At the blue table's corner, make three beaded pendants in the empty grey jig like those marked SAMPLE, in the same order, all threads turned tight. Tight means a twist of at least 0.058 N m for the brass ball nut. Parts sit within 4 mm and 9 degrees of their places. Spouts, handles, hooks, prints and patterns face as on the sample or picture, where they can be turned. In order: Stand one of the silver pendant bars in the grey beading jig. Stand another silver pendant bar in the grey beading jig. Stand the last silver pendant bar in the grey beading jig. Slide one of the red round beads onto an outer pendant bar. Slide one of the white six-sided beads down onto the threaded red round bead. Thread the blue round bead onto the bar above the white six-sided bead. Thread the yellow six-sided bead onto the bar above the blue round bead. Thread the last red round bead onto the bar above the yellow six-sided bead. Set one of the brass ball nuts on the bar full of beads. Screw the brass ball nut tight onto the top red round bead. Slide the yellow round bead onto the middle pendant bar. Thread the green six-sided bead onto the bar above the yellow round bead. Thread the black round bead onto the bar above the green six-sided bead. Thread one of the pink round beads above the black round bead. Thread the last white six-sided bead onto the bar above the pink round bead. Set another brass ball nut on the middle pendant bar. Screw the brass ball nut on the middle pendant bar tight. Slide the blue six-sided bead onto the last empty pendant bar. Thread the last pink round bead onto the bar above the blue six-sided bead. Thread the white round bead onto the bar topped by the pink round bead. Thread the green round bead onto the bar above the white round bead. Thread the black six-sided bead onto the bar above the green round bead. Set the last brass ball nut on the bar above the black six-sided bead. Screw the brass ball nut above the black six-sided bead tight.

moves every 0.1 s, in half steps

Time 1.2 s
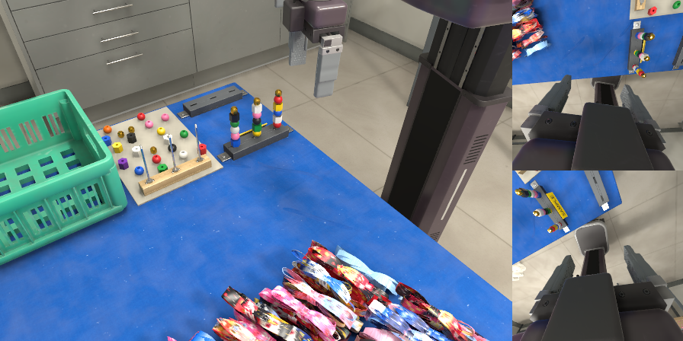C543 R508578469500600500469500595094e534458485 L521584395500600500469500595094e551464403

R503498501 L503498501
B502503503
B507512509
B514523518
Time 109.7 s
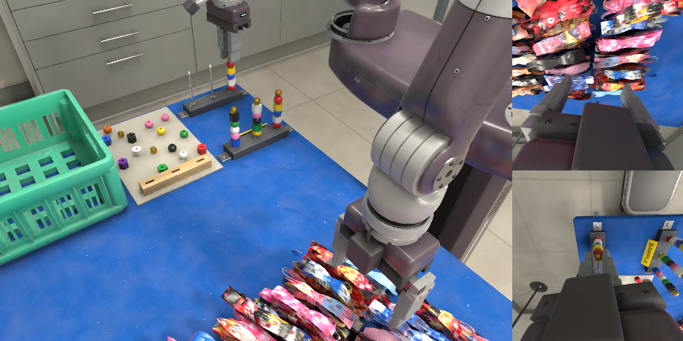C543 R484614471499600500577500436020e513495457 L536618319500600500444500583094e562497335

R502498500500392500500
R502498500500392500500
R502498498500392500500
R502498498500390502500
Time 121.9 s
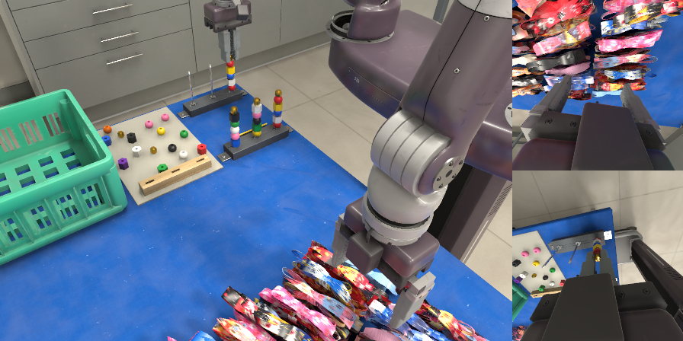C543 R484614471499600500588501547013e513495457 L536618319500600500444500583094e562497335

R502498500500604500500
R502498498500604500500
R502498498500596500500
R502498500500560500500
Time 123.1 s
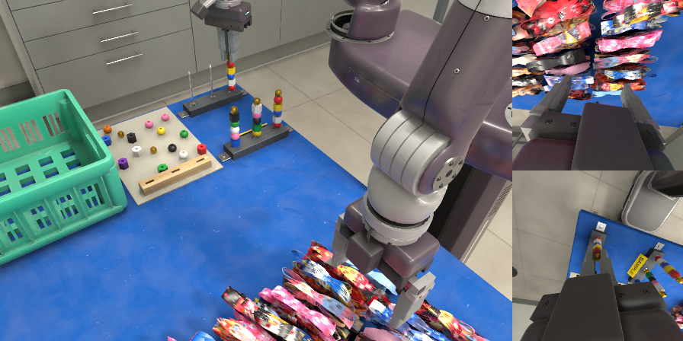C543 R484614471500600500588500452013e513495457 L536618319500600500444500583094e562497335

R502498500500536500500
R502498500500536500500
R502498500500536502500
R502498500500534502500
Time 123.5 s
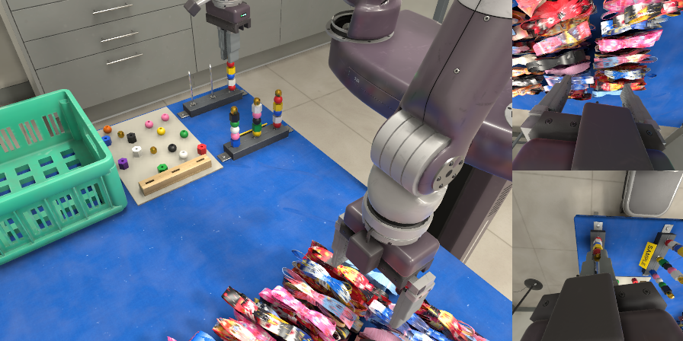C543 R484614471499600500571501430013e513495457 L536618319500600500444500583094e562497335

R502498500500526500500
R502498500500518500500
R502498500500498500500
hold
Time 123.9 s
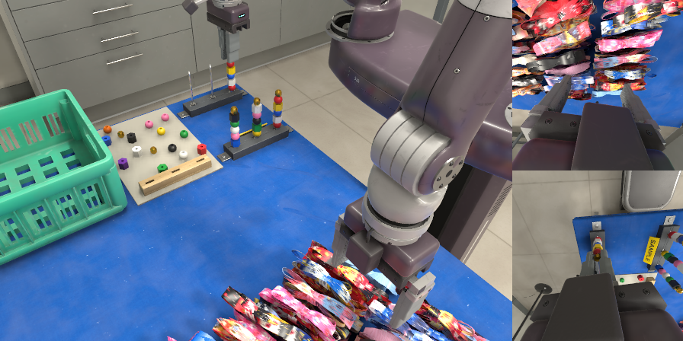C543 R484614471499600500566500425013e513495457 L536618319500600500444500583094e562497335

hold
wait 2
R502498500500500500514
hold
hold
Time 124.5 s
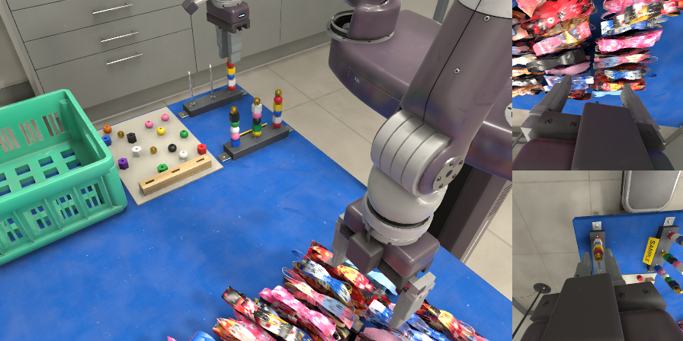C543 R484614471499600500567500425027e513495457 L536618319500600500444500583094e562497335

hold
R502498500500494502500
R502498500500458502500
R504498500500418500500
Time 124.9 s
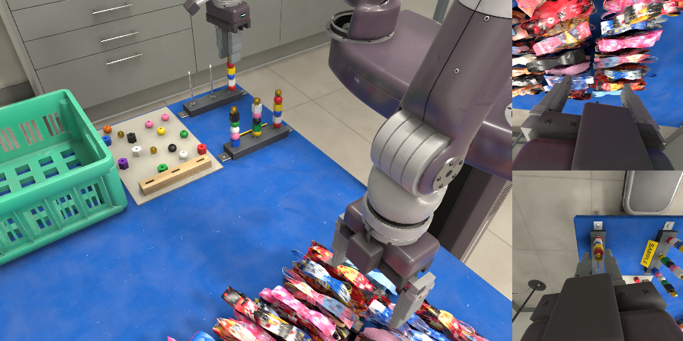C543 R483614471499600500576501435027e513495457 L536618319500600500444500583094e562497335

R504498500500398500500
R502498500500394500500
R502498500500396500500
R502500500500394500500
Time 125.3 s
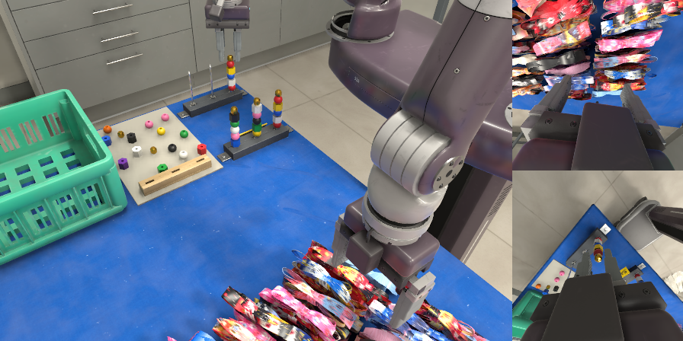C543 R484614471499600500600501509027e513495457 L536618319500600500444500583094e562497335

R502498500500394502500
R502498500500394502500
R502498500502394500500
R502496500502400500500
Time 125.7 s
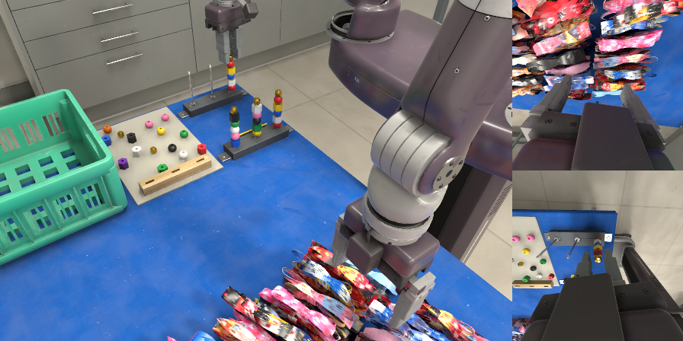C543 R484614471499600500562501579027e513495457 L536618319500600500444500583094e562497335

R500486498500432500500
R498472494500466500500
R484462479500476500500
R465458460500472500500
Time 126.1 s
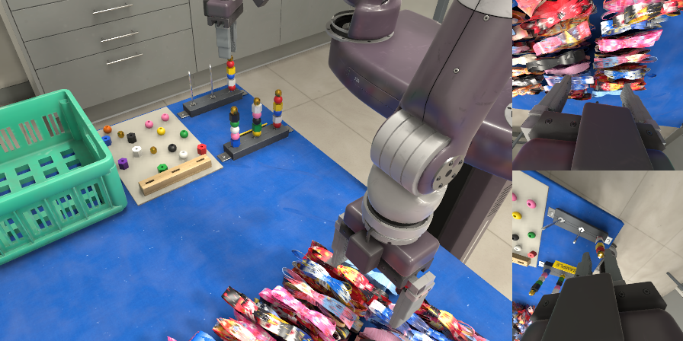C543 R482609469499600500529500596027e515492454 L536618320500600500444500583094e562497335

R450474443500468500500
R439496436500466500500
R437516432498466500500
R437526432498466500500
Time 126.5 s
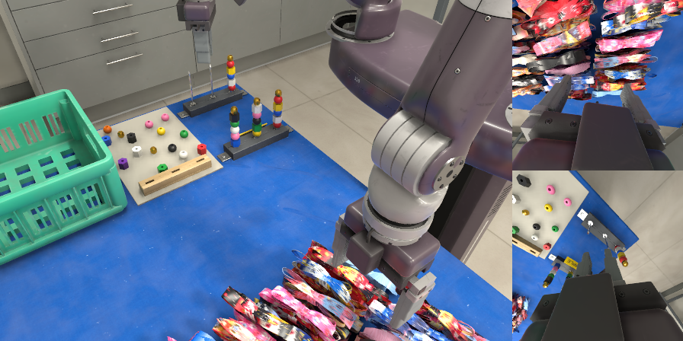C543 R469607455500600500503500600027e509494447 L536618319500600500444500583094e562497335

R439532436498466502500
R441538438498466502500
R443544438500466502500
R446550442500466502500
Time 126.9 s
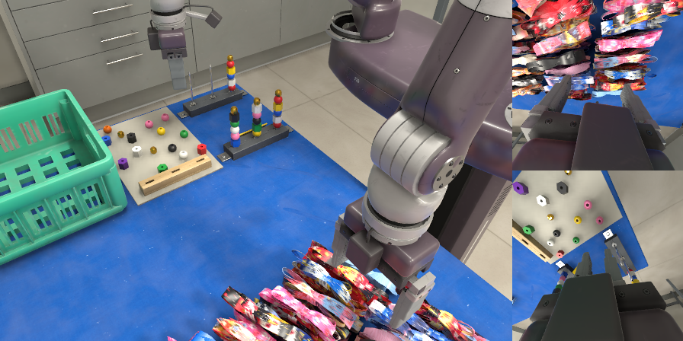C543 R456616441500600501477499597027e497503440 L536618319500600500444500583094e562497335

R452554447498466502500
R459556455498468502500
R472550470498468502500
R487538483498470502500
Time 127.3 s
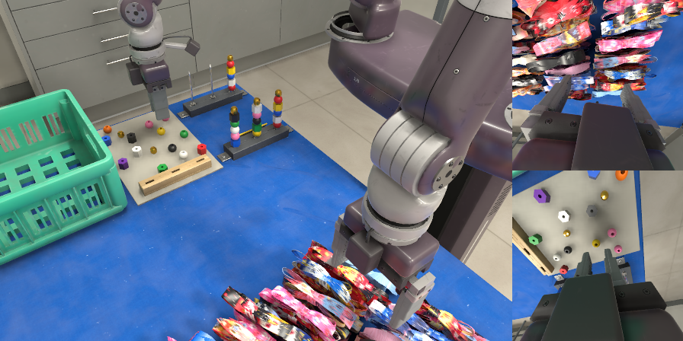C543 R446628431500600500453500588027e488514434 L536618319500600500444500583094e562497335

R495524492500480502500
R500514498500490502500
hold
hold
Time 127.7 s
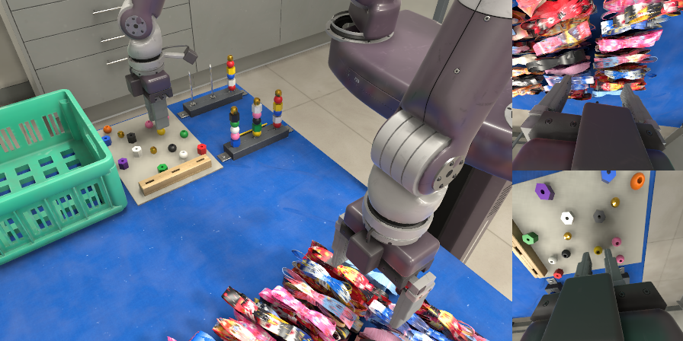C543 R445632431499600500444499583027e486517434 L536618319500600500444500583094e562497335

R502498500
hold
hold
R502498500500498500500
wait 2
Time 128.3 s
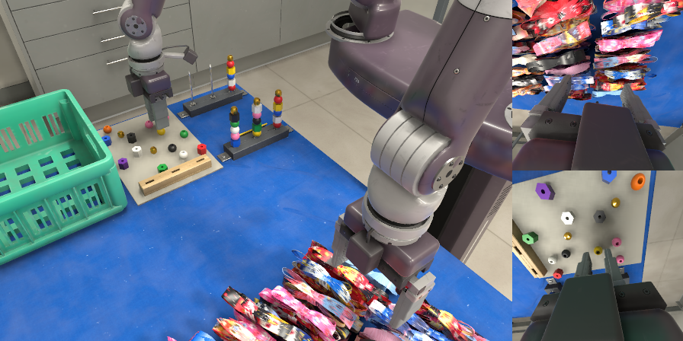C543 R445632430499600500443499582027e486517434 L536618319500600500444500583094e562497335

R502508502
R502520502
R502524502
R502522500
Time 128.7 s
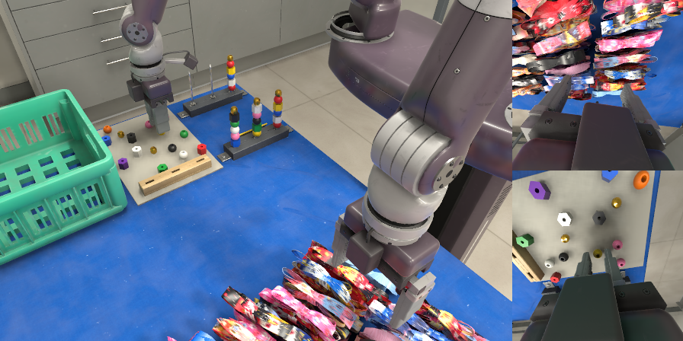C543 R445636431499600500443500582027e484520434 L536618319500600500444500583094e562497335

R502516500
R502510500
hold
hold
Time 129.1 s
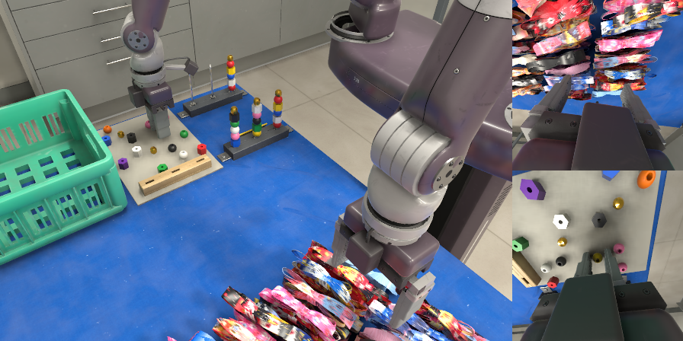C543 R445638431499600500443499582027e483522434 L536618319500600500444500583094e562497335

R502498500500502500473
hold
hold
hold
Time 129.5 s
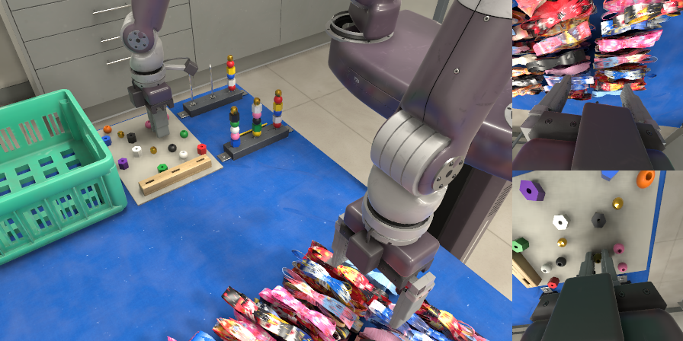C543 R445638431499600500444500583017e483523434 L536618319500600500444500583094e562497335

hold
hold
R506480504
R511458507
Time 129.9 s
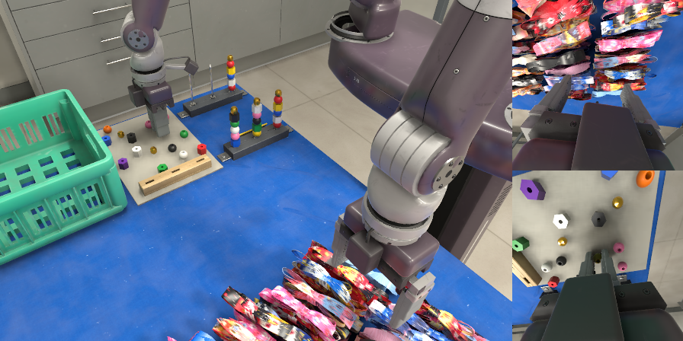C543 R445637431499600500444499583017e484521434 L536618319500600500444500583094e562497335

R520432521
R533416536
R546416549
R552422558
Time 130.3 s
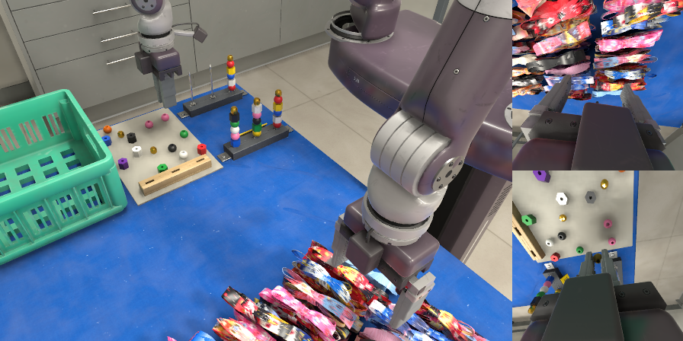C543 R452621438498600500444499583017e493507439 L536618319500600500444500583094e562497335

R557430564
R561438568
R565450574
R565464574
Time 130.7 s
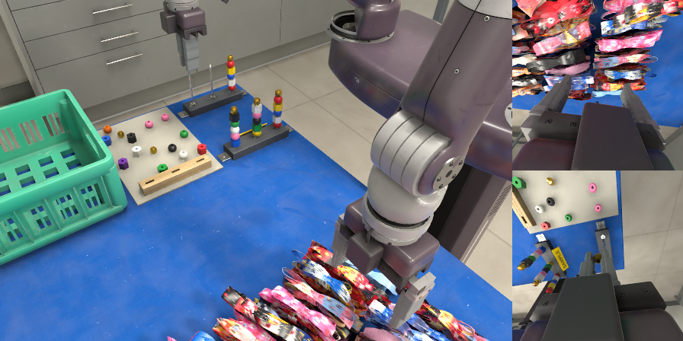C543 R465607453498600500444499583017e507495446 L536618319500600500444500583094e562497335

R552488558
R535512540
R518518521
R506514506
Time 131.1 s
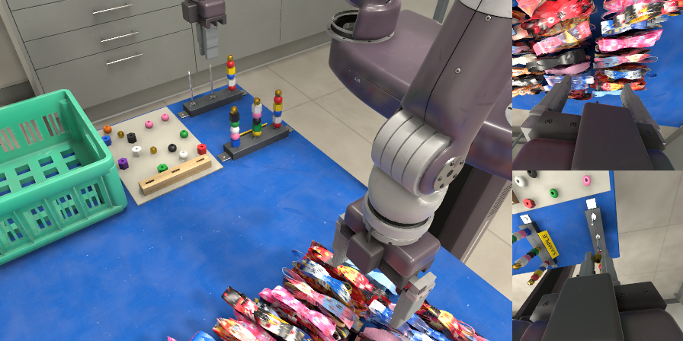C543 R472608463499600500444500583017e511494451 L536618319500600500444500583094e562498335

R502506500
hold
hold
hold
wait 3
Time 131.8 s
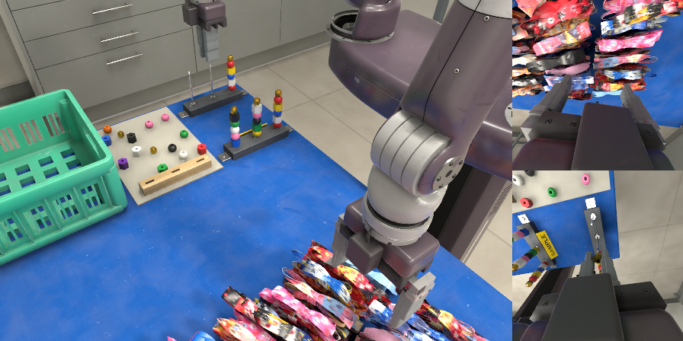C543 R472609463499600500444499583017e510494451 L536618319500600500444500583094e562497335

R502508500
R500518498
R500520498
R500518500
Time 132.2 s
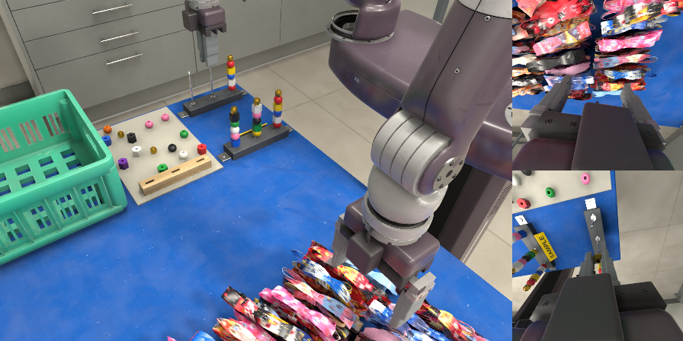C543 R472612462500600500444499583017e508496452 L536618319500600500444500583094e562497335

R502524500
R504538500
R502556500
R502568500
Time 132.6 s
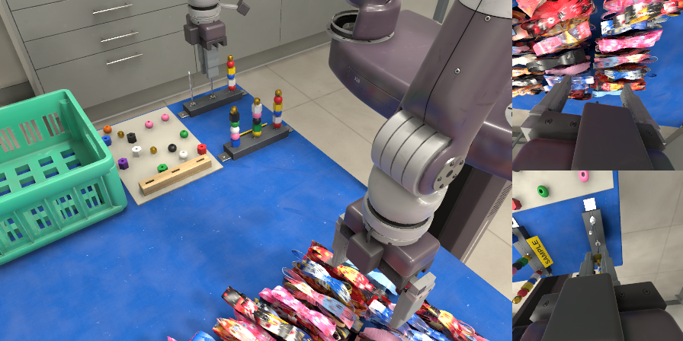C543 R472621462500600500444500583017e502502453 L536618319500600500444500583094e562497335

R502562500
R502546500
R502528500
R502514500
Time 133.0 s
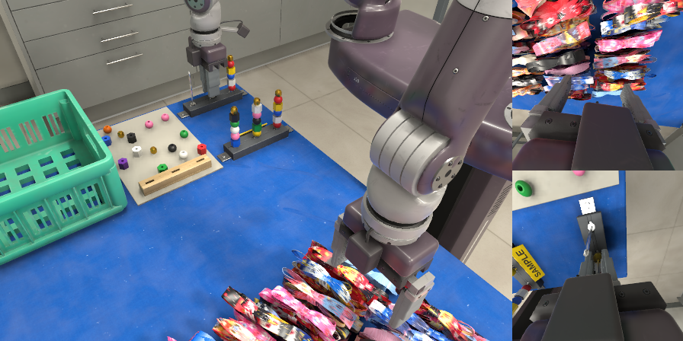C543 R472633462499600500444499583017e496510455 L536618320500600500444500583094e562497335

R504504500
R502498500500498500510
R502498500
hold
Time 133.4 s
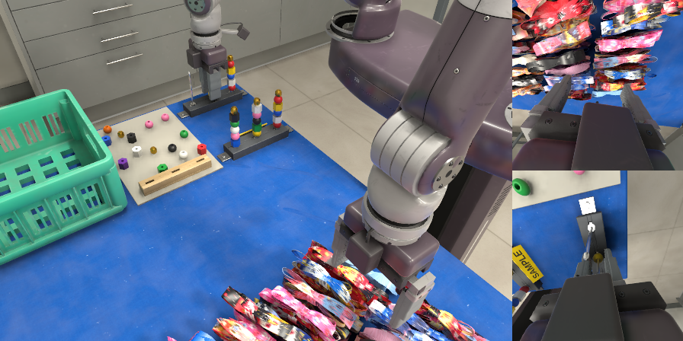C543 R472634462500600500443500582027e496511455 L536618319500600500444500583094e562497335

hold
hold
hold
R504486500500506502500
R504470500500512502500
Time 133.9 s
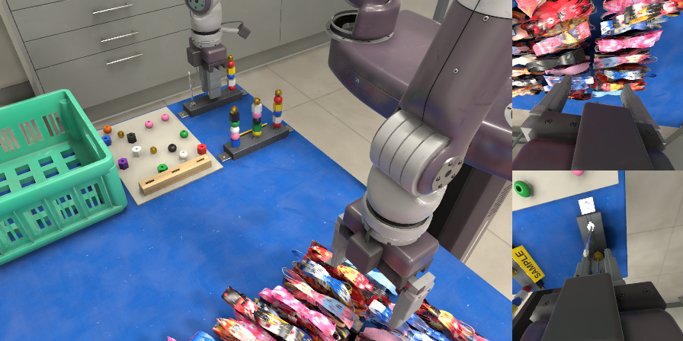C543 R472632462499600500446499584027e496510455 L536618319500600500444500583094e562497335

R504448500500522500500
R502428500500530500500
R502420500500534500500
R504424498498536498500
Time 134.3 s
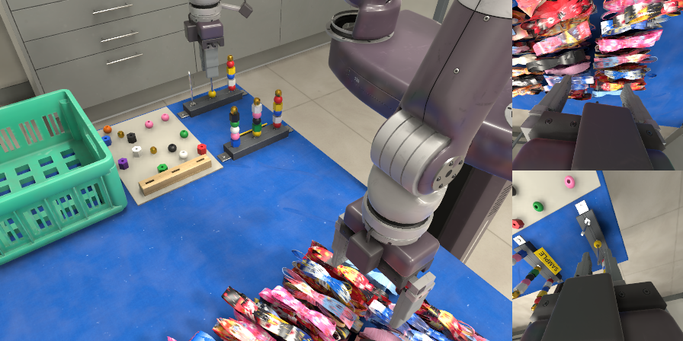C543 R472616462498600501467499594027e504500453 L536618319500600500444500583094e562497335

R499444492498538498500
R495466482500538498500
R487488459500536500500
R481502435500536500500
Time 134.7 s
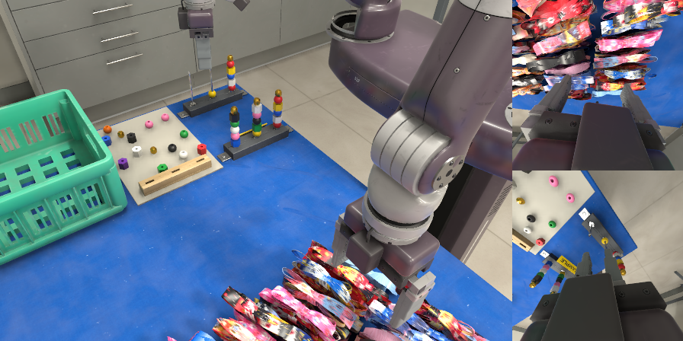C543 R470611456499600500495500600027e508495449 L536618320500600500444500583094e562497335

R478512423500536500500
R476516419498536500500
R476520419498536500500
R474520420498534502500
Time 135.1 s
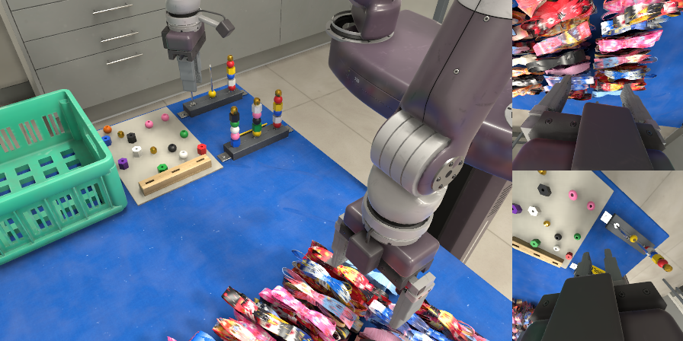C543 R464615438500600501522499597027e503499440 L536618319500600500444500583094e562497335

R476522419498534502500
R476524419498536500500
R476524419498536500500
R476526419498536502500
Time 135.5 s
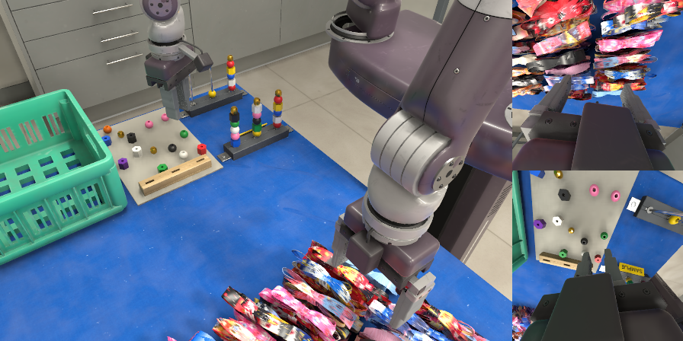C543 R458620420500600500548500588027e497504429 L536618319500600500444500583094e562497335

R476528421498536502500
R476530423498536500500
R479532429498536500500
R482530439498536502500
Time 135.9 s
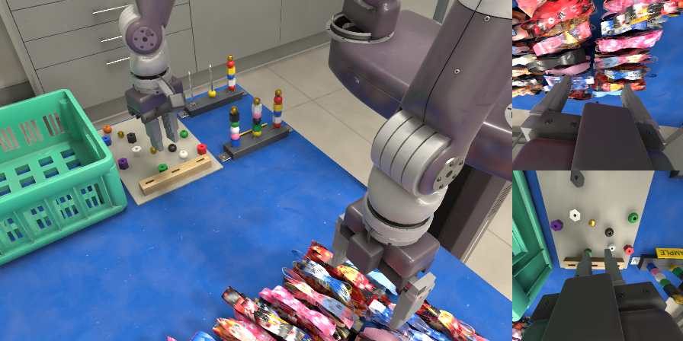C543 R453627404500600500570500571027e492513419 L536618319500600500444500583094e562497335

R487526457498532502500
R494520474498526502500
R497514488498516502500
R500510498500508500500
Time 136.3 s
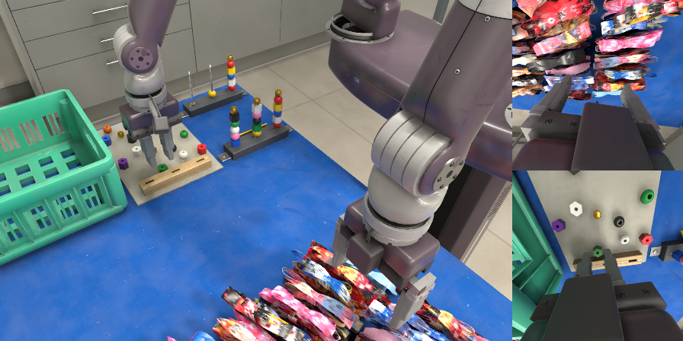C543 R452632399499600500581500558027e490518415 L536618319500600500444500583094e562497335

R502504502500504500500
hold
hold
R502498500
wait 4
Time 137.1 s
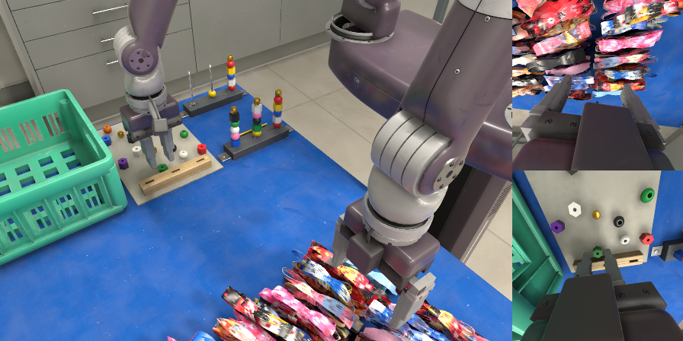C543 R452632399500600500582500557027e490518415 L536618319500600500444500583094e562497335

R500510502
R500520502
R500524502
R502522500
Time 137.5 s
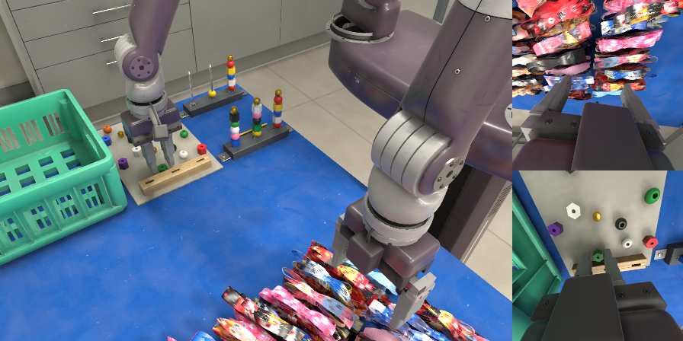C543 R451636399500600500582500557027e488521414 L536618319500600500444500583094e562497335

R502516500500502500500
R502510500
hold
hold
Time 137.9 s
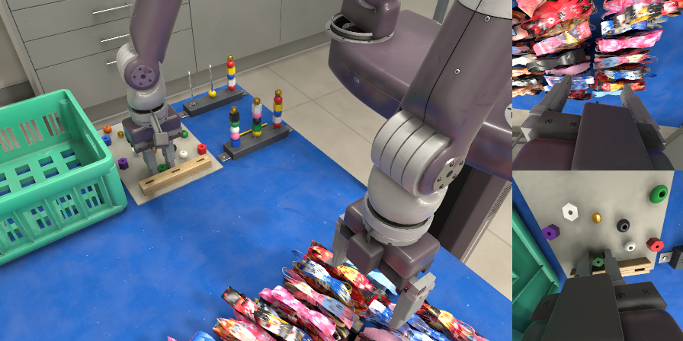C543 R451639399500600500583500556027e487524414 L536618319500600500444500583094e562497335

R502498502500500500474
hold
hold
hold
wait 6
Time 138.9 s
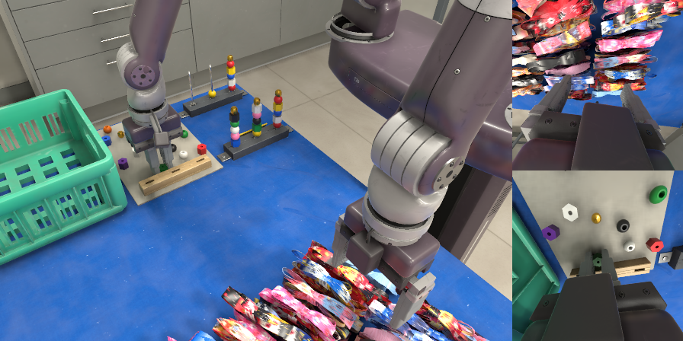C543 R451639399500600500583500556017e487524414 L536618319500600500444500583094e562497335

R505488512
R510474525
R518462549498498496500
R523454571498498494500
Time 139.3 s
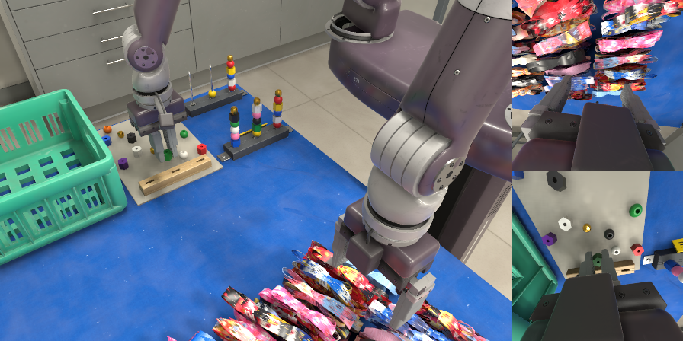C543 R454633407501600499582500557017e489518418 L536618319500600500444500583094e562497335

R526450582500500494500
R528452586502500494500
R530456586502498494500
R528456586500498494500
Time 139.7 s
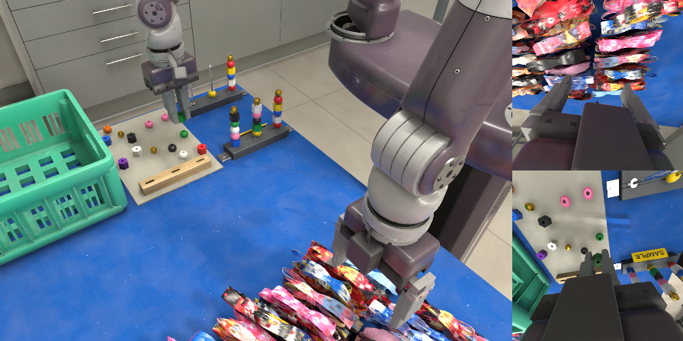C543 R460623426505600498582497558017e494508430 L536618319500600500444500583094e562497335

R528456588500498494500
R530458588500498494500
R531460590502498494500
R529462590502498494500
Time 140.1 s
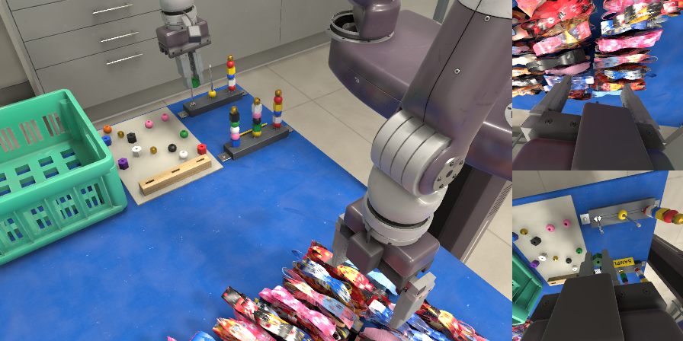C543 R466614446509600497581495559017e500501442 L536618319500600500444500583094e562497335

R530466588500500494500
R528472584500500494500
R523482569502498494500
R517494547502498494500
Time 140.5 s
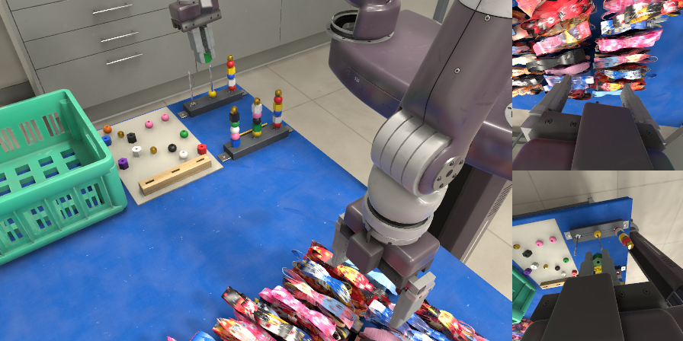C543 R471609462513599496580492560017e504498452 L536618320500600500444500583094e562497335

R510504523
R503508508
hold
hold
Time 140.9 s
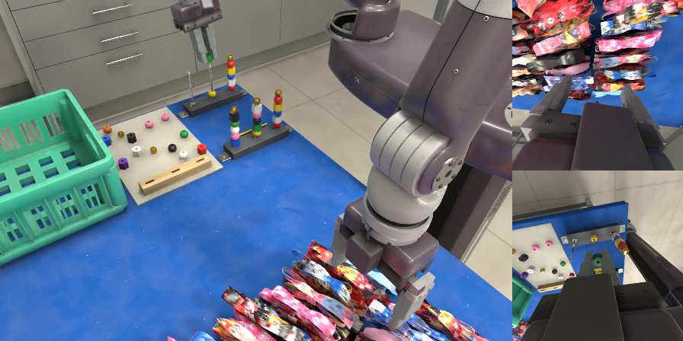C543 R471611464514599497580491560017e504499453 L536618319500600500444500583094e562497335

R504498500
hold
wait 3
R502500500
R504504498
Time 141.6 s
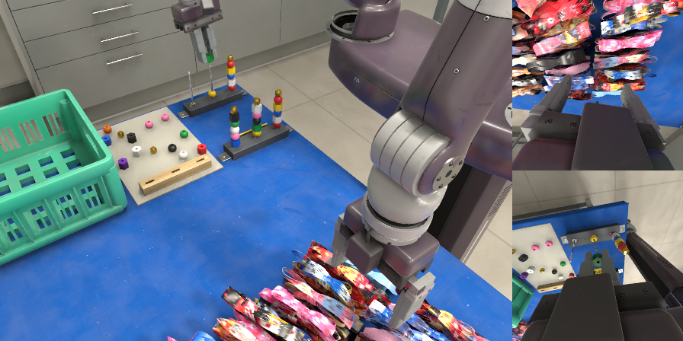C543 R471611464514599497580491560017e504499453 L536618319500600500444500583094e562497335

R504508496
R504510498
R502508500
R500506500
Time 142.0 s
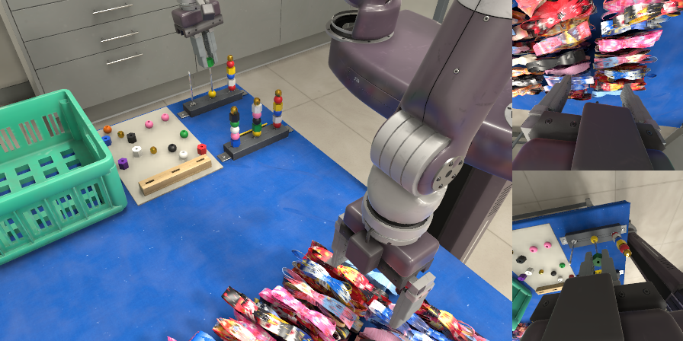C543 R471613464514599497580491560017e502500454 L536618319500600500444500583094e562497335

R498504500
R500504500
R502504500
R502504500500500502500
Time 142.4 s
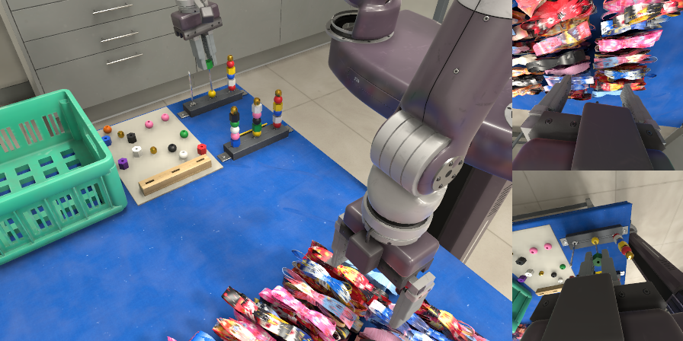C543 R471615464514599497580491560017e501501454 L536618319500600500444500583094e562497335

R502504500500500504500
R504502500500500504500
hold
hold
hold
